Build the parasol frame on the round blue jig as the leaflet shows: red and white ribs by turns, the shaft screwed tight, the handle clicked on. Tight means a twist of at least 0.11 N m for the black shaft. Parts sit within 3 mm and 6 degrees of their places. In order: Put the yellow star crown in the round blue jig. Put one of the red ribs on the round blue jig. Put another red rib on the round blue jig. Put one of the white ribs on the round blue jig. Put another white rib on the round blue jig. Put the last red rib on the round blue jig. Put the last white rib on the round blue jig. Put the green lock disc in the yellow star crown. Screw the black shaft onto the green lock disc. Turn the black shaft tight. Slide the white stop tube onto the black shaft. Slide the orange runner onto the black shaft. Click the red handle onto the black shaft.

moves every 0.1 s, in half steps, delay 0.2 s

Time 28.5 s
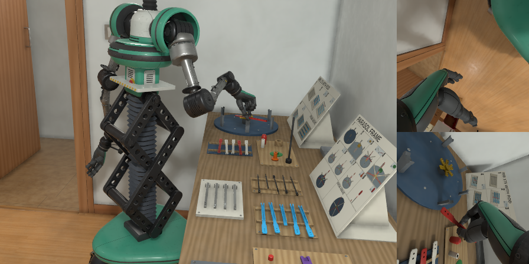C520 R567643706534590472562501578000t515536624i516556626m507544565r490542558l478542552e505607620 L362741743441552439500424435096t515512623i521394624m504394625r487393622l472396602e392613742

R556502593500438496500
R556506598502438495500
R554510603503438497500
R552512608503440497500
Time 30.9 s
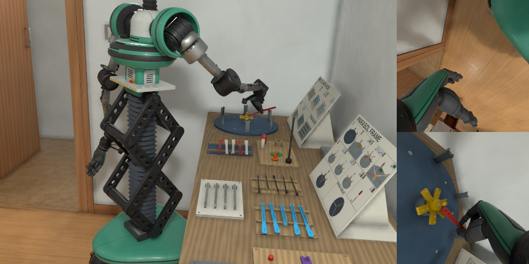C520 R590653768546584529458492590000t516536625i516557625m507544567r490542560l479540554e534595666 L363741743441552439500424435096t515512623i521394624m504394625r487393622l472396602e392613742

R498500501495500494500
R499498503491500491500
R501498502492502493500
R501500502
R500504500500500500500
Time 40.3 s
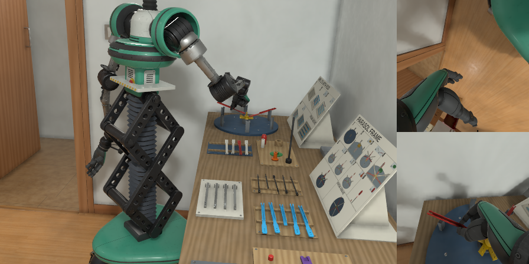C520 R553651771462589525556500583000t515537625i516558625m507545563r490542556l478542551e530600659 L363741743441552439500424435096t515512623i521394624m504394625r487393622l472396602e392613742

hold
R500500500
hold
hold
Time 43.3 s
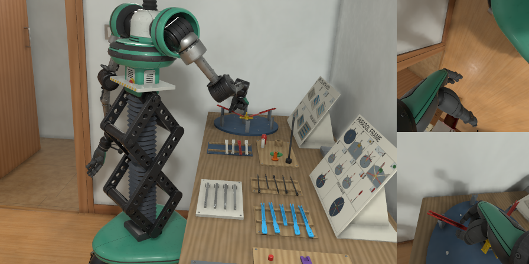C520 R552655771461589523558504582008t515530625i515563626m506543570r490540561l478539555e529601661 L363741743441552439500424435096t515512623i521394624m504394625r487393622l472396602e392613742

R496458482499490498500m500500502r500500502
R493458457498478495500m500500502r500500502l500500502
R489462424495464489500r500500502
R486470403493452485500r500500502
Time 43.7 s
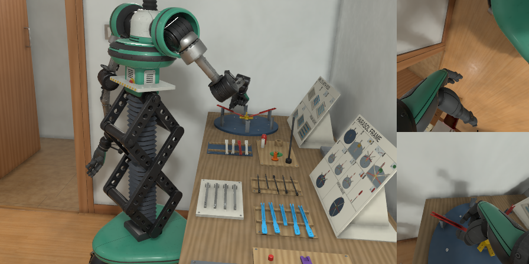C520 R551648768461590520554504584008t515530624i515563626m506543573r490540564l479538558e531600658 L363741743441552439500424435096t515512623i521394624m504394625r487393622l472396602e392613742

R485478399495444485500
R484486402495442485500
R484492406496440482500e517466437
R485494410501440482500
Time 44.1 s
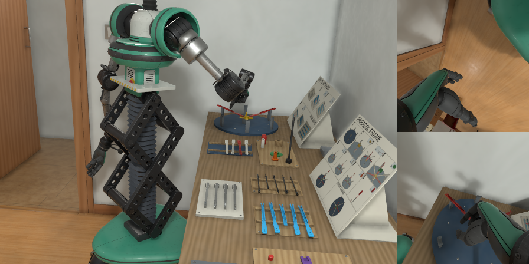C520 R549642748468595504522503598008t515530624i515563626m507543574r490540566l478539559e536595643 L363741743441552439500424435096t515512623i521394624m504394625r487393622l472396602e392613742

R487496414503440483500
R485498414503440483500
R486500416505440482500
R486504416508440483500
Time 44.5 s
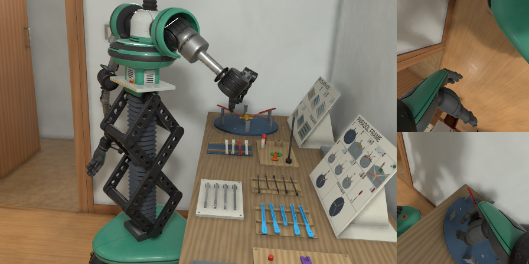C520 R546641729483598494479502598008t515530624i515563626m507543574r490540566l478539559e538588630 L363741743441552439500424435096t515512623i521394624m504394625r487393622l472396602e392613742

R486506416509440485500
R487508414511442486500
R488510411512442488500
R487512409513440490500
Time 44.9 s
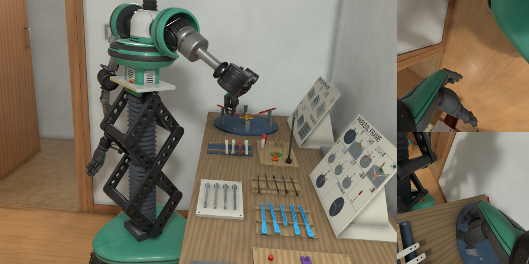C520 R543642711499600496440502580008t515530624i515563626m507543574r490540566l478539559e537582618 L362741743441552439500424435096t515512623i521394624m504394625r487393622l472396602e392613742

R488516407516440491500
R488524402516442493500
R488532398517442494500
R489544404516446497500
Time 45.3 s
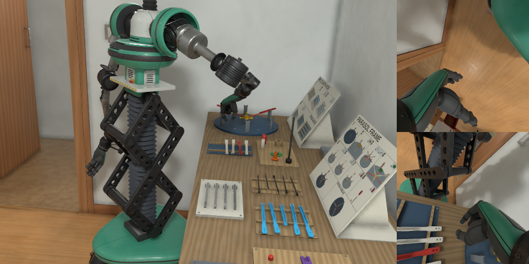C520 R541645692507599509412502548008t515530624i515563626m507543574r490540566l478539559e534572607 L363741743441552439500424435096t515512623i521394624m504394625r487393622l472396602e392613742

R492556416513454500500
R494558439509466500500
R497552469506478499500
R499538489502488499500
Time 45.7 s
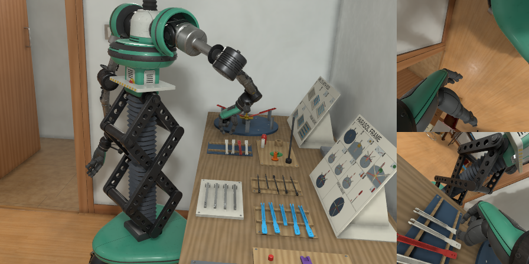C520 R538655673503597522401500514008t515530624i515563626m507543574r490540566l478539559e531564600 L362741743441552439500424435096t515512623i521394624m504394625r487393622l472396602e392613742

R501518497500496500500
hold
hold
hold
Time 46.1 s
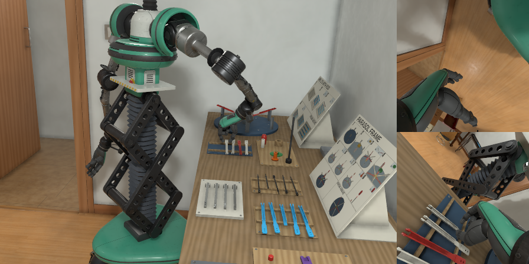C520 R538662671502597525400500506008t515530624i515563626m507543574r490540566l478539559e530568601 L363741743441552439500424435096t515512623i521394624m504394625r487393622l472396602e392613742

hold
R499510498
R499522498502502499500
R499526498
R499522498
R500514500
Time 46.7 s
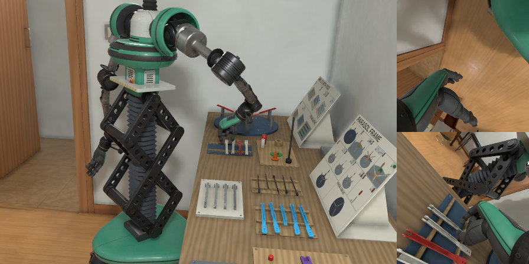C520 R538664671502597525400501507008t515530624i515563626m507543574r490540566l478539559e530570601 L362741743441552439500424435096t515512623i521394624m504394625r487393622l472396602e392613742

hold
hold
hold
hold
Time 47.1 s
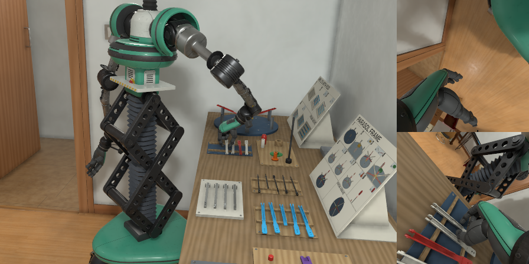C520 R538667671503597526400501507008t515530624i515563626m507543574r490540566l478539559e529572602 L363741743441552439500424435096t515512623i521394624m504394625r487393622l472396602e392613742

R502500499t500502500i500497500
R504500500t500504500i501495500
Ri501495500
R503498501t500503501i501494500
Rt500503500i501495500
R500500500t500502500i500497500
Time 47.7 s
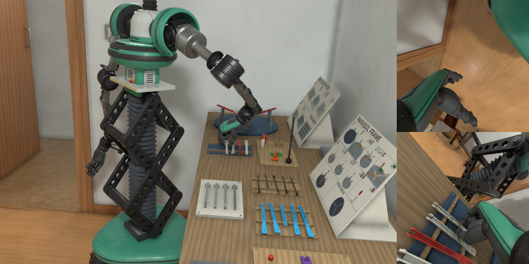C520 R539667671503597526400501507002t515533624i516558626m507543574r490540566l478539559e529572602 L363741743441552439500424435096t515512623i521394624m504394625r487393622l472396602e392613742

Rt500504498i500496498m500500499
R500496500t501508497i501491496m500500497r500500497l501501498
R500472504498504501500t501509497
R502448514497508499500m500500497r500500497l501501497
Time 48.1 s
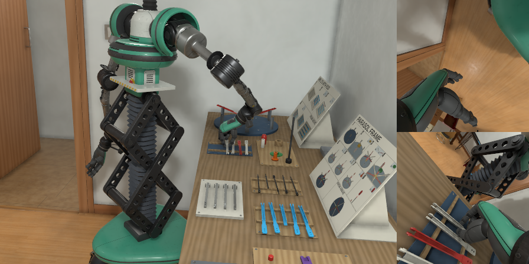C520 R539667671503597526400501507001t515534625i516556626m507543574r490540566l478539559e529572602 L363741743441552439500424435096t515512623i521394624m504394625r487393622l472396602e392613742

R506436546496518500500m500500497r500500497
R510436579495530502500m500500497l500500498
R513448606495540502500m500500497r500500497l500500498
R515462620493548503500e517544543
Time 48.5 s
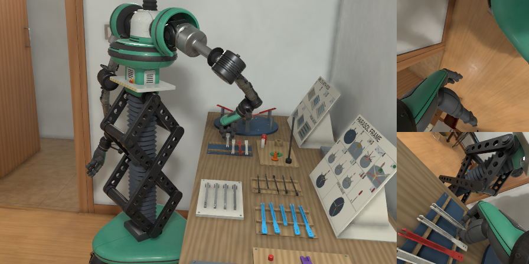C520 R539658675505597523401501514000t515535624i516555625m507543570r490540562l479540556e530568601 L362741743441552439500424435096t515512623i521394624m504394625r487393622l472396602e392613742

R516474627493554503500m500500497r500501497l500501498
R519482628493556503500
R517488629494556505500m500500497r500501498l500501498
R517494629494556505500
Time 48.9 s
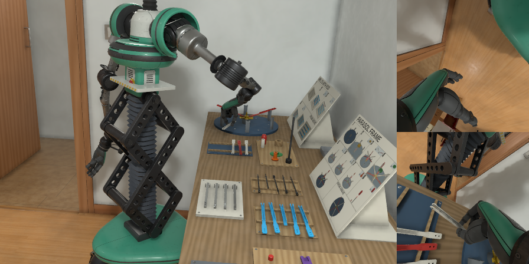C520 R543649699508598516411500546000t515535624i516555625m507544567r490540559l479540554e534577610 L363741743441552439500424435096t515512623i521394624m504394625r487393622l472396602e391613742

R518500630494554505500m500501498r500501498l500501498
R518504626495550504500
R517508613497540503500
R513512595499530503500m500501499r500502499
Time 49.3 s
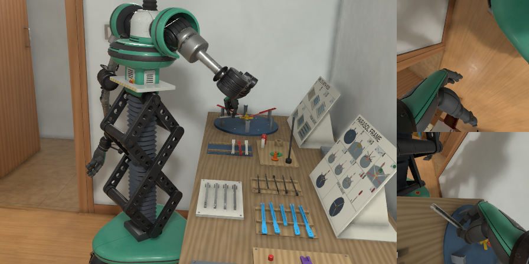C520 R547648726508599506436500577000t515535624i516555625m507544564r490541557l478541552e537588628 L363741743441552439500424435096t515512623i521394624m504394625r487393622l472396602e391613742

R509516568498520501500
R504520542500512500500
R502516519
hold
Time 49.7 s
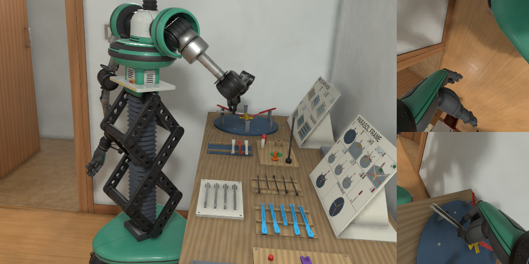C520 R550650747506600502456501590001t515535624i516555625m507545563r490543556l478542551e537594645 L363741743441552439500424435096t515512623i521394624m504394625r487393622l472396602e391613742

hold
hold
R498506501499502498500
R496510500497504497500
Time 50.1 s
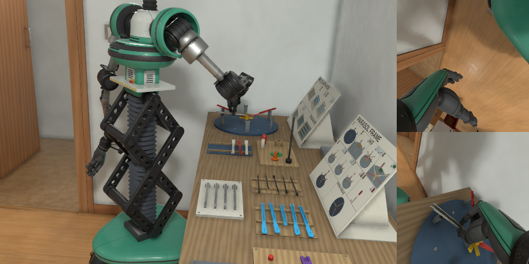C520 R550652749506600502458500591001t515535624i516555625m507546563r490543555l478542551e537595648 L363741743441552439500424435096t515512623i521394624m504394625r487393622l472396602e391613742

R496510500497502497500
R496508502
R498508501
R499506498
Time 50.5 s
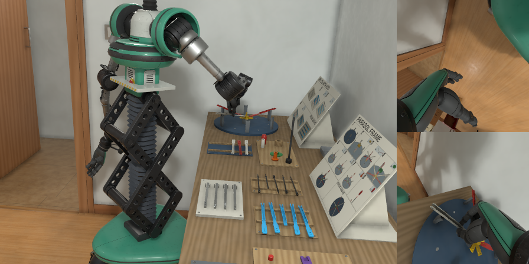C520 R550653749507600501460502591001t515535624i516555625m507546563r490543555l478542551e536595648 L363741743441552439500424435096t515512623i521394624m504394625r487393622l472396602e391613742

R499506498
hold
hold
R500502500
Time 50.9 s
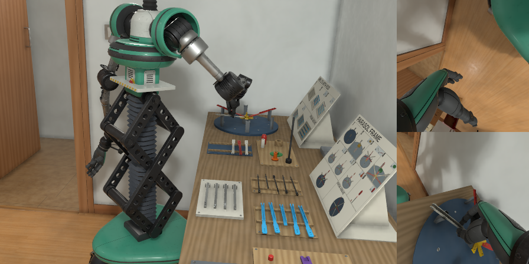C520 R549655749508600501460502591001t515535624i516555625m507546563r490543555l478542551e536596648 L363741743441552439500424435096t515512623i521394624m504394625r487393622l472396602e391613742

hold
hold
Rt501506498i501495498
Rt500502500i500498500
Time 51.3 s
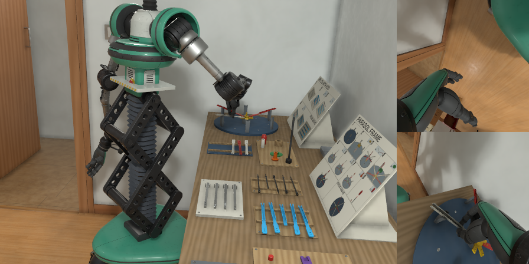C520 R549655749508600501459502591001t515535624i516555625m507546563r490543555l478542551e536596648 L363741743441552439500424435096t515512623i521394624m504394625r487393622l472396602e391613742

Rt500499500i500501500
Rt500499500i500501500
Rt500498500i500502500
Rt500498500i499502500
Rt500497500i499503500
Rt500499500i499504500m500500502r500499502l500499501
Rm500498504r500498504l500499504
Ri499503500m500498507r500496505l501498506
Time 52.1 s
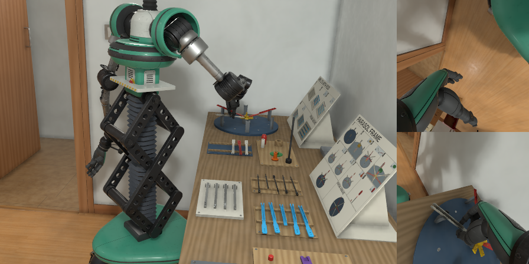C520 R549655749508600501459503591007t515531624i516559625m507546563r490543556l478542551e536596648 L363741743441552439500424435096t515512623i521394624m504394625r487393622l472396602e391613742

R500496500i500502500m499500505r500498506l500500504
R500486500m499501504r500500504l500500502
R499476498m500500502r500501503l500500502
R499462489500496500500m500500502r500500502
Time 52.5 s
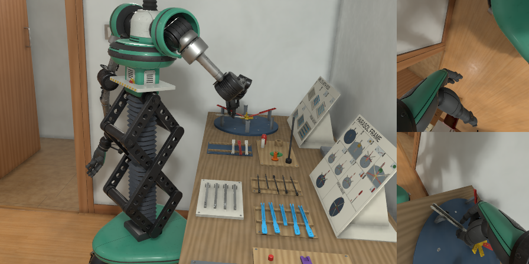C520 R549655749508600501459503591008t515531624i515563625m506544570r490540562l478540556e536596648 L363741743441552439500424435096t515512623i521394624m504394625r487393622l472396602e391613742

R501454473499490503500m500500502r500500502
R500456438496482506500m500500502r500500502l501500501
R498464404495472509500m500500502
R497476383492460512500l500500501
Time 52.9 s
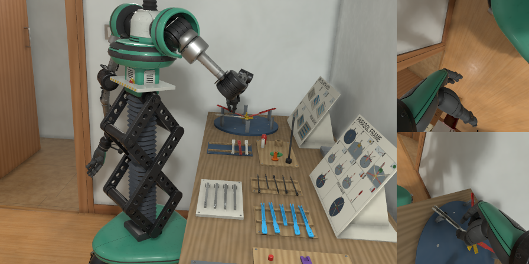C520 R549647745507600501455502589008t515531624i516563625m506544572r490540565l478540558e538594645 L362741743441552439500424435096t515512623i521394624m504394625r487393622l472396602e391613742

R498484376490452516500m500500501l500499501
R496494372488448517500
R496500372487446515500
R497510374483444512500
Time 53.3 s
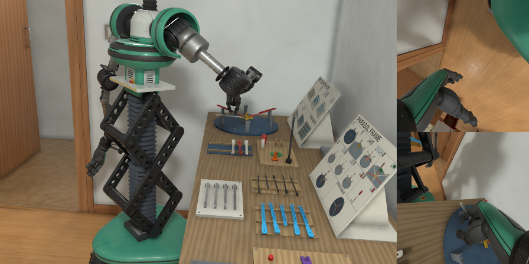C520 R548642720499600496430502572008t515531624i516563625m506544574r490541566l478539559e539587631 L363741743441552439500424435096t515512623i521394624m504394625r487393622l472396602e391613742

R497518374483446510500
R496530376483448510500
R495542383483452510500
R495556403485462507500
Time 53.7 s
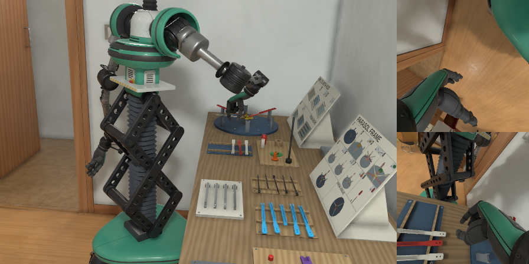C520 R547644693496599485408502539008t515531624i516563625m506544574r490541566l479539559e539582622 L363741743441552439500424435096t515512623i521394624m504394625r487393622l472396602e391613742

R496564429488472503500e497502497
R497560460492480502500
R499548483496488500500
R498528496
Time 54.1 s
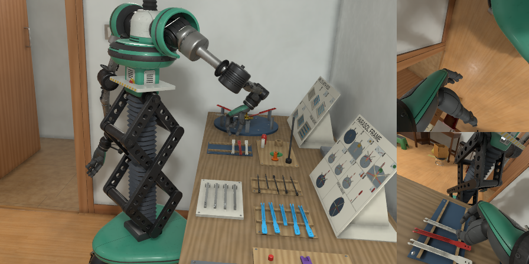C520 R546656674497597475401501514008t515531624i516563625m506544574r490541566l479539559e538580618 L362741743441552439500424435096t515512623i521394624m504394625r487393622l472396602e392613742

R498510501
hold
hold
R501512497
R501524497
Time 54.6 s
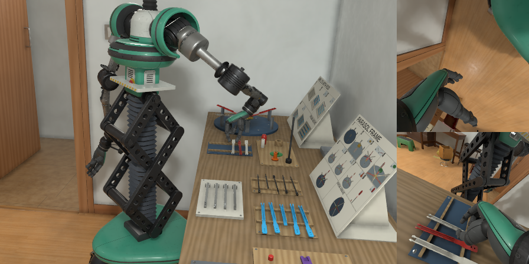C520 R546662673498597474401501511008t515531624i516563625m506544574r490541566l479539559e537583620 L363741743441552439500424435096t515512623i521394624m504394625r487393622l472396602e392613742

R499528498
R500522500
R500512500
R500504500
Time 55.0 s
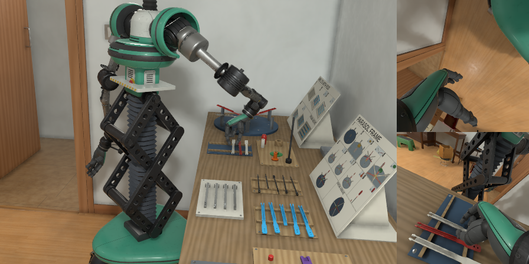C520 R546666673498597474401501511008t515531624i516563625m506544574r490541566l479539559e537584621 L363741743441552439500424435096t515512623i521394624m504394625r487393622l472396602e392613742

hold
hold
R502500499t500502500i500497500
R504500500t500504500i500495500
Rt500504500i500495500
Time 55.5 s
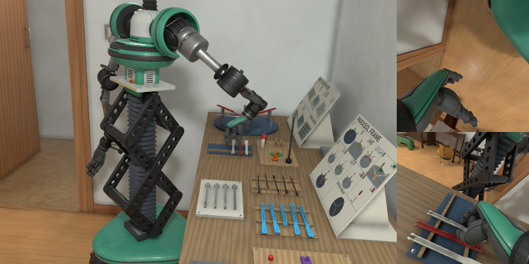C520 R546667673498597474401501511008t515531624i516563625m506544574r490541566l479539559e537585622 L363741743441552439500424435096t515512623i521394624m504394625r487393622l472396602e392613742

Rt500504500i501495500
Rt500504500i501495500
R500500500t500501500i500498500
Rt501505498i501494497m500500499r500500499l500500499
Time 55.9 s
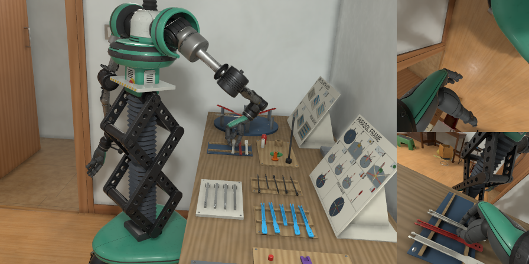C520 R547667673498597474401501511001t515535624i516558626m506544574r490541566l479539559e537585622 L363741743441552439500424435096t515512623i521394624m504394625r487393622l472396602e392613742

R500494500t501508497i501491496m500500497r500500497l501500497
R501472502498506501500
R502446505497514499500t501509498i501492498m500500497r500500497l501501497
R506420519497532499500m500500497r500500497l501500498
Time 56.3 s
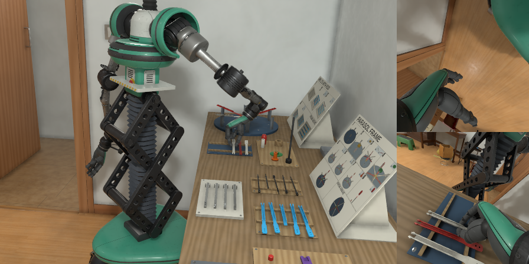C520 R547667673498597474401501511000t515535624i516556625m506544573r490541565l479539558e537585622 L363741743441552439500424435096t515512623i521394624m504394625r487393622l472396602e392613742

R510406537498546501500m500500497l500500498
R514410555497556503500m500500497r500500497l500500498
R517424567497560503500
R520440572496560502500m500500497r499500497l500501498
